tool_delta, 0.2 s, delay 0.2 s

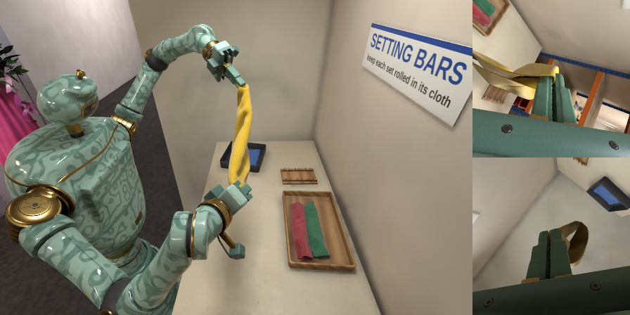R -1 393 423, 45 31 84, -63 77 5, 2. L 1 219 700, 57 53 -63, 22 -83 -50, 2. Base. Camera 786, -3 57 82, 100 5 0

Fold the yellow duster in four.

R501500501500500500526 L500500500500500500498 B500500500
